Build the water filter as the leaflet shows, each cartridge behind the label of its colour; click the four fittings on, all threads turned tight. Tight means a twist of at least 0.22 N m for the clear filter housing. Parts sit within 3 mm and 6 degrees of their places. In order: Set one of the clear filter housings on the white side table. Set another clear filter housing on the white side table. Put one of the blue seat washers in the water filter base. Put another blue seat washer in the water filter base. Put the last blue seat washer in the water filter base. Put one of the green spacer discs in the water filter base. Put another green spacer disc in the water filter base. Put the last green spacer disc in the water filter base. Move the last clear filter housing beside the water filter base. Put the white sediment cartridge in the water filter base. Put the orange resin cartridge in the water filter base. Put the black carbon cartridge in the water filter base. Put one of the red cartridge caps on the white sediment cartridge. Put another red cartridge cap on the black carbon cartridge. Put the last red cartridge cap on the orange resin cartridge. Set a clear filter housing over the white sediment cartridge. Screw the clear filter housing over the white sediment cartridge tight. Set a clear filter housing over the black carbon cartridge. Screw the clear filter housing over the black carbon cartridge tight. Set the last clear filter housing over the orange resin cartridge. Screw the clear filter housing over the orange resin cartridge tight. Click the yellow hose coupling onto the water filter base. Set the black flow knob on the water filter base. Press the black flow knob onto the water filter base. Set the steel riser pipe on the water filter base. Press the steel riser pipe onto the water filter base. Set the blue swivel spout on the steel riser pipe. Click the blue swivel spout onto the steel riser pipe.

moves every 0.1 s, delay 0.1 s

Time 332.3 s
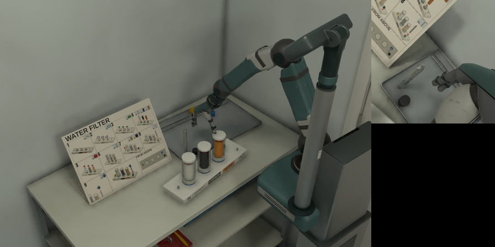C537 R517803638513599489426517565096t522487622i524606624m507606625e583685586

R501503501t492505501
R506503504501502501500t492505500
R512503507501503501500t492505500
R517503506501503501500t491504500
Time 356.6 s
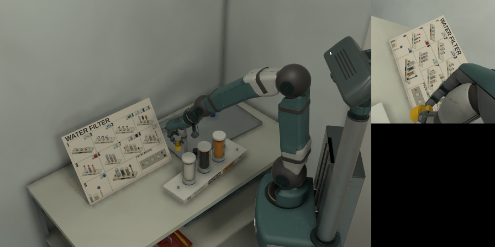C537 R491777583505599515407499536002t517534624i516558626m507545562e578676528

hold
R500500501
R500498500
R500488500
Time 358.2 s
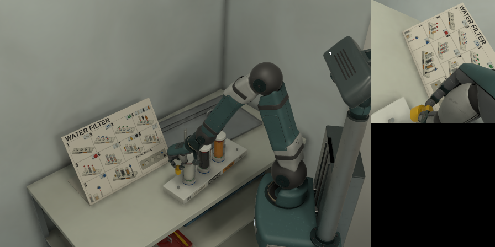C537 R490808578502599515406497535002t517534624i516558626m507545562e557681540

R500532499
R500517499
Rt500508497
hold
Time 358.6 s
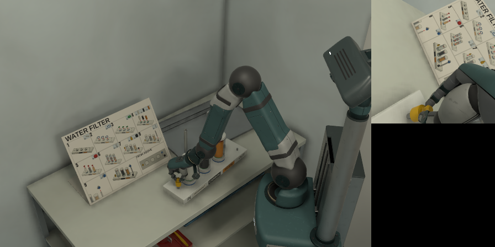C537 R490822578501599515406496535002t517534624i516558626m507545562e545688547

hold
R500503501
R500507501501499500500
R500509500
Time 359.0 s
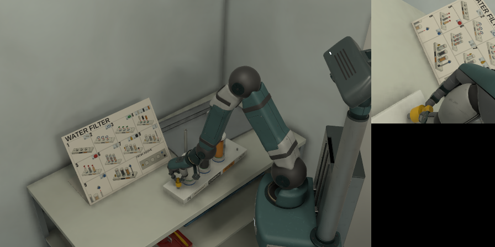C537 R490822578501599515406496535002t516534624i516558626m507545562e545689547

R500508500
hold
hold
R500503500
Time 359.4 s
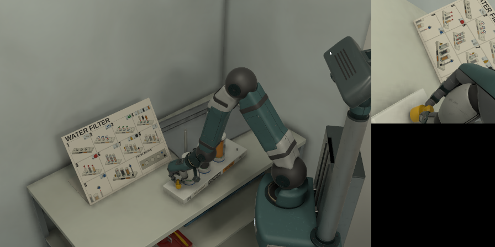C537 R490825578501599516406495534002t516534624i516557626m507545562e543690549

hold
hold
R501506500t501509498i501490497
R501509500
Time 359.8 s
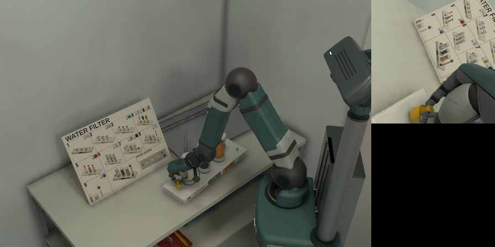C537 R490825578501599516406495534002t515534623i516557626m507545562e542690549

R501511499t502509498
R501511499t502506499i501491497
R502513499t501504499i501492497m500500502
R502515499
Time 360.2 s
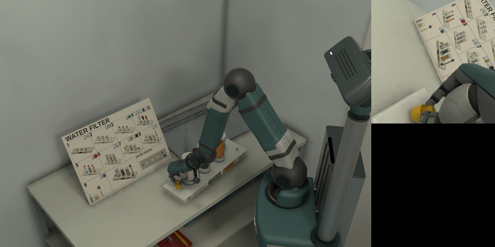C537 R490826578500599516406495534002t514535624i516559626m507545562e541692550

R501515499t502506499i501491497m500499503
R501517499t503508498i502490497m500500501
Rt502509498i502489497
R502514501
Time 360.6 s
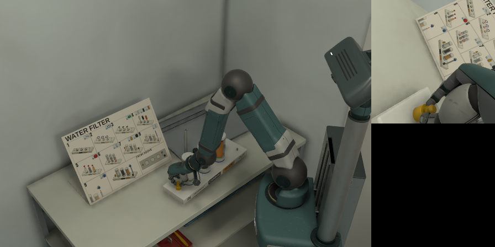C537 R490828578500599516406494534003t514533624i516558625m507544565e539693551

Rt502510498m500500498
hold
hold
R502516501
R502518501
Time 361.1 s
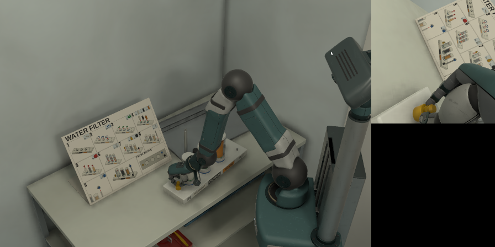C537 R490828578500599517406494534003t514533624i516558626m507545563e539693551

hold
hold
R501512501
R501506501
R500502502
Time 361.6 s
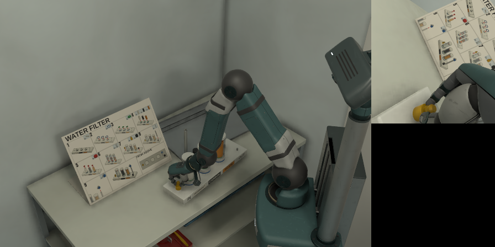C537 R490828578500599516406494534003t514534624i516559626m507545563e539693550

R500499502
R500498502
R500497501
hold
